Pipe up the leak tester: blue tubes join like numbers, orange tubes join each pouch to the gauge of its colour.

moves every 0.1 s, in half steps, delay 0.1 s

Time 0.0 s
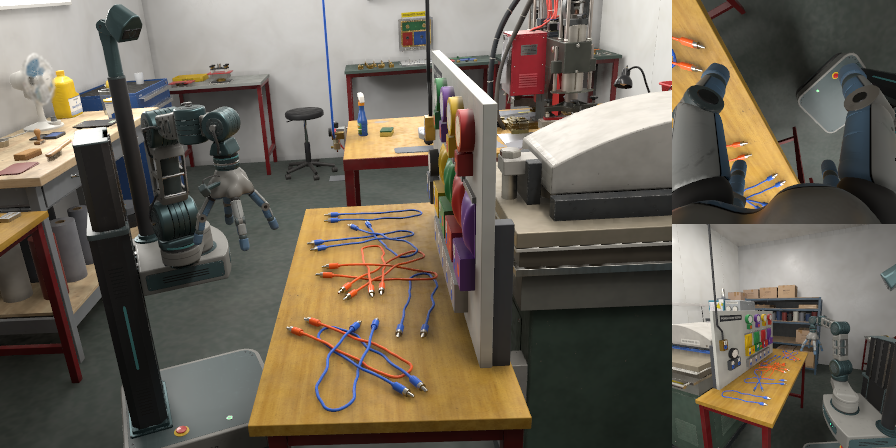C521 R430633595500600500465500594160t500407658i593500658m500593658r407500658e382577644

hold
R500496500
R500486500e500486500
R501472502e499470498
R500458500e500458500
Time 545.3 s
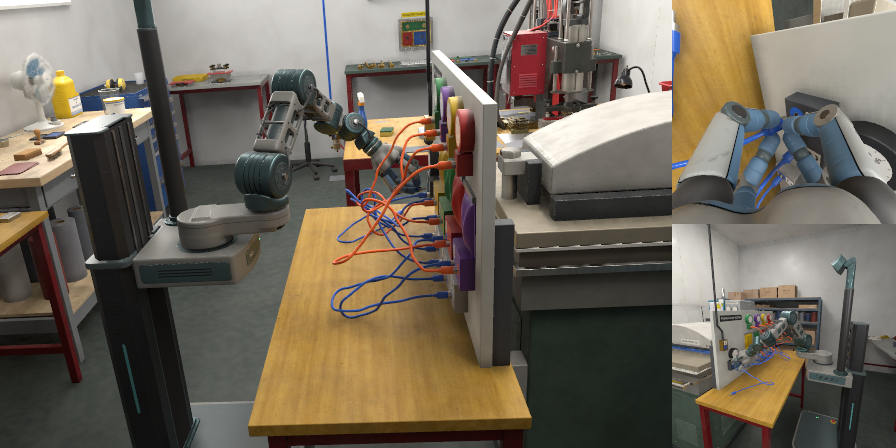C521 R549645698570570487536450421013t500480656i511500652m500511651r480500655e467561664

R508498500
R510496499499500498500
R510494499499500496500
R510492499498500494500
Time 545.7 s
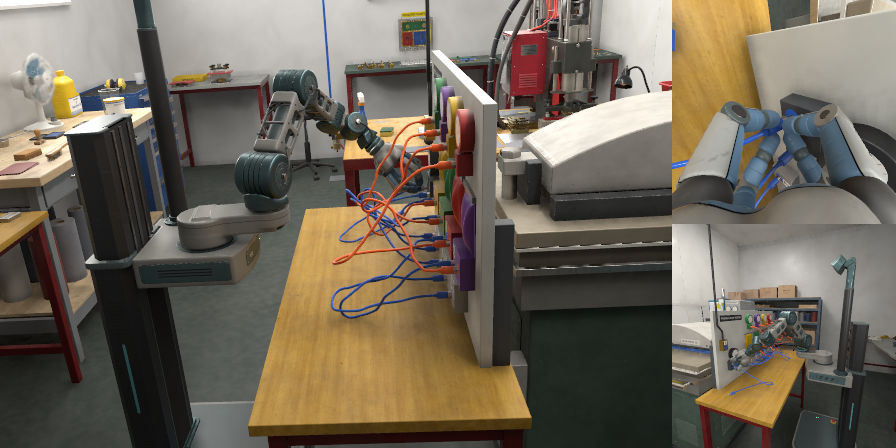C521 R551644698570570487536449421013t500480656i511500652m500511651r480500655e468561664

R512494498498500492500t500509496i494500497m500494497r516500492
R514498498500500492500t500511494i491500495m500491495r519500490
R510502499t500508496i491500496m500491496r512500494
R502500499499500498500t500506497i490500495m500490495r509500496
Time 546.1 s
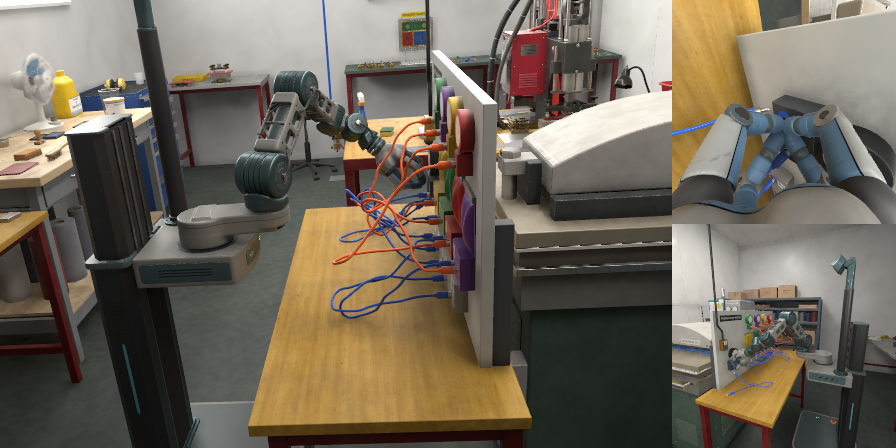C521 R554644698573567486533447422005t500487652i510500651m500511651r490500651e468562665

Rt500495505i507500506m500507506r492500507
Rt500495505i506500506m500506506
Rt500497504i505500505m500505505r494500505
Rt500502501i501500503m500500502r500500502
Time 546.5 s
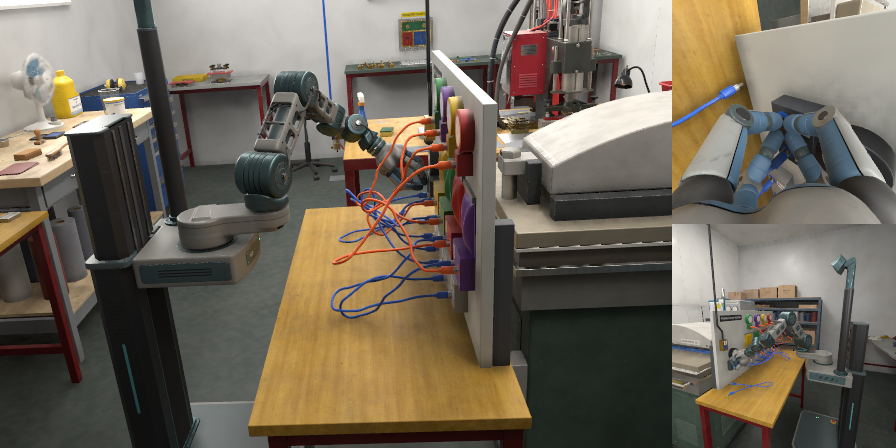C521 R553644698574566486533447422013t500483657i512500655m500515656r485500656e469562666

Rt500504500i499500502m500498501r503500501
Rt500505500i498500501m500497501r504500500
Rt500504500i497500501m500496501r504500500
Rt500505500i496500500m500496500r505500500
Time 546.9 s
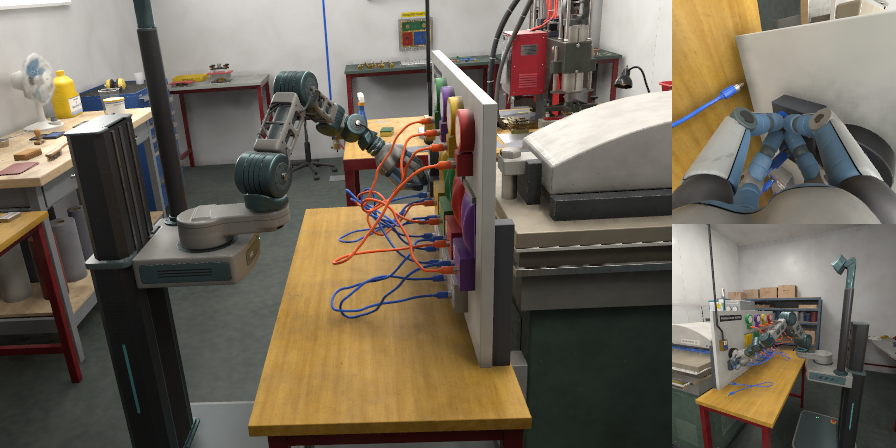C521 R553643698574566486533447422007t500487658i511500657m500513657r487500657e468562666

Rt500505500i496500500m500495500r505500500
Rt500502500i499500500m500499500r501500500
R494502500t500486499i515500500m500514499r486500499
R480502502t500485498i517500499m500515499r485500499
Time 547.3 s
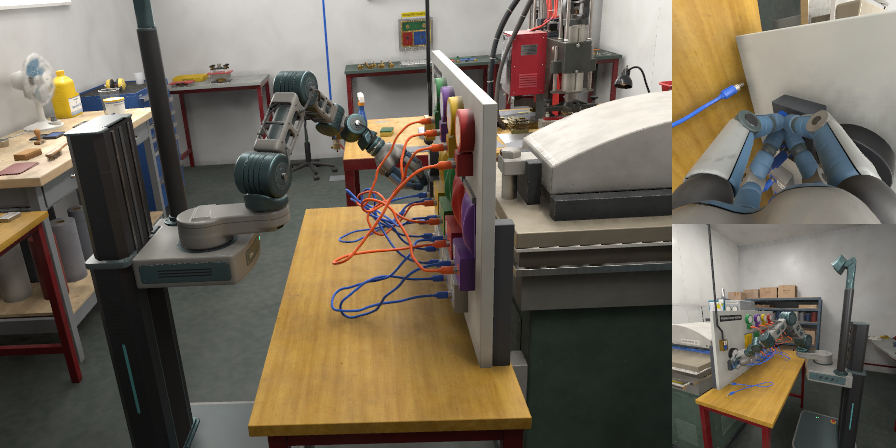C521 R553643698574566486533447422005t500488659i510500658m500512659r488500659e468562666

R458508505501494502500t500487499
R442518508499486503500
R450540509499474504500i503500500
R470562511502464506500
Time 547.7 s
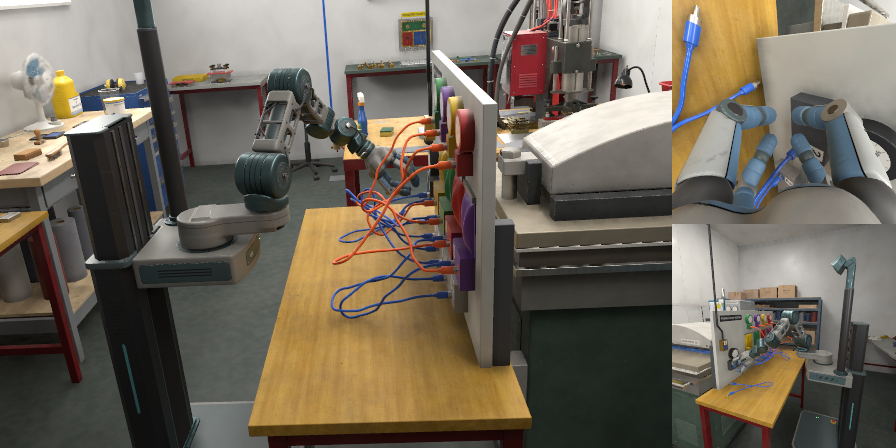C521 R544646699574567491539447425034t500474658i526500657m500526658r474500658e465560664

R492576507502466506500
R508578506501476502500
R523576507501486502500
R537570505
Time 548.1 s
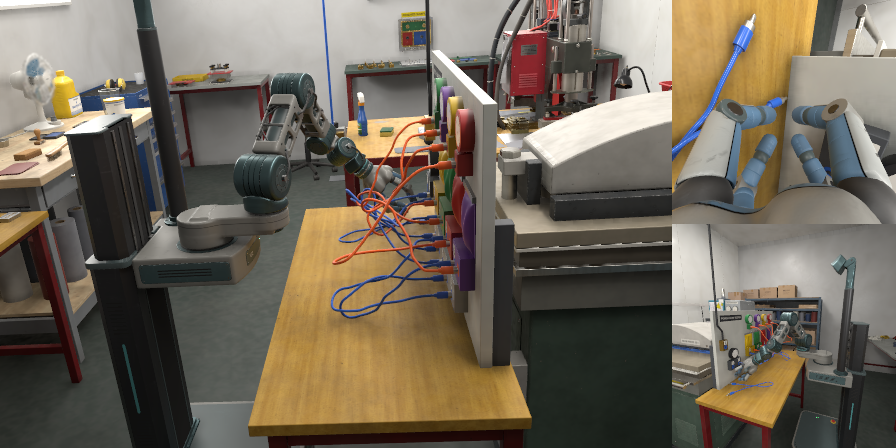C521 R543662701572569507555448435034t500473658i527500657m500527658r473500658e467563663

R547552504
R550534505
R541520504
R532510501
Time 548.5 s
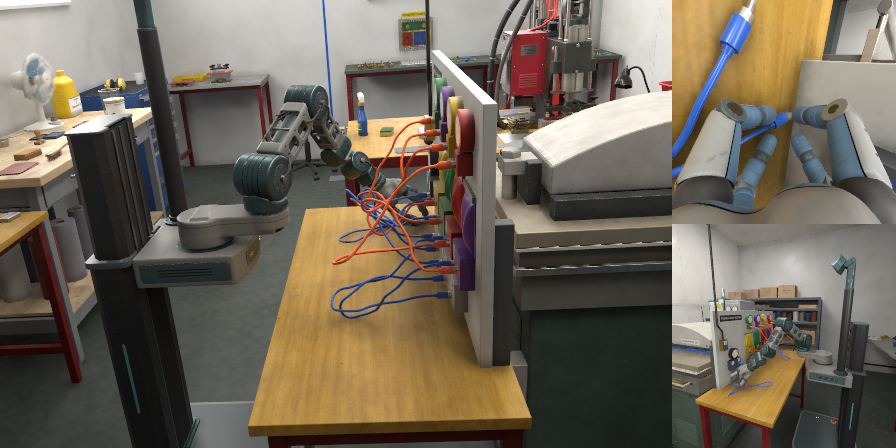C521 R553673703572569507556449435034t500473658i527500657m500527658r473500658e476573667

R517504501
Rt500499500
hold
hold
R502504499499496498500
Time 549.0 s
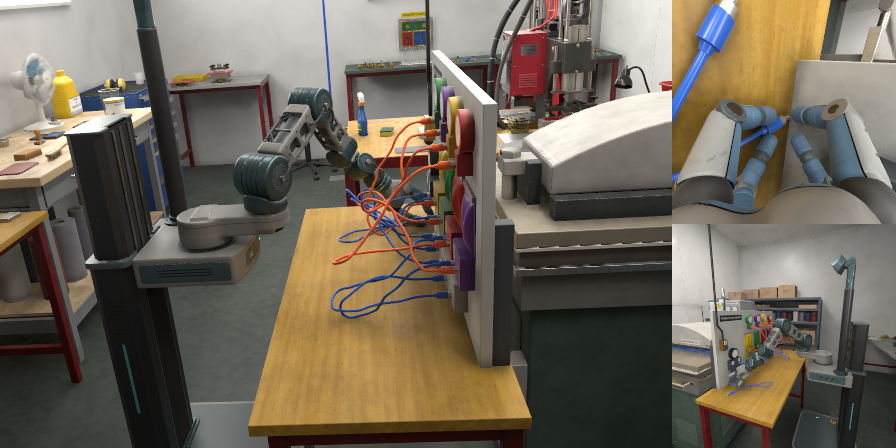C521 R556673703572569508556449435034t500474657i527500657m500527658r474500657e477574667

R502504499501492497500t500505501i494500500m500494500r505500501
R500506500t500511501i488500500m500488500r511500501
R500506500500498500500t500511500i488500500m500488500r511500500
R500506500t500511493i482500490m500481490r518500490
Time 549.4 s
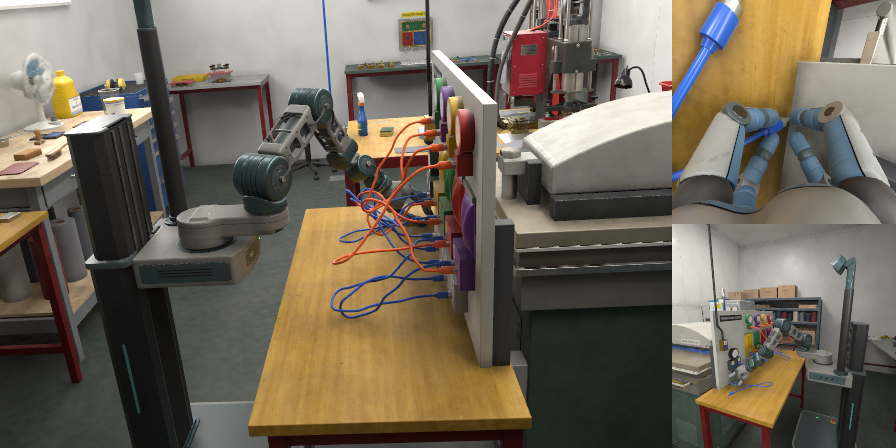C521 R556673703572568511558449437022t500479659i520500658m500520658r479500658e477574666

R500510500t500523482i468500474m500467474r536500472
Rt500529476i464500466m500464465r544500461
Rt500530478i468500470m500468469r543500462
Rt500530479i468500470m500468469r544500461
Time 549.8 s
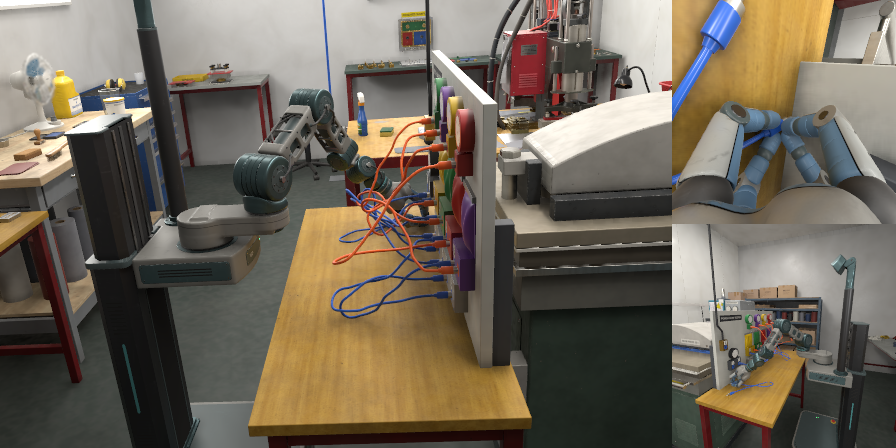C521 R556674703572568511558448437008t500481655i508500650m500508651r482500656e478575666

Rm500468470
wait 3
R498500501
hold
R500498500t500528482i470500474m500470473r542500464
R500498500t500524486i475500480m500476480r536500472
Rt500519490i482500487m500482486r530500479
Rt500513494i489500493m500489493r523499486
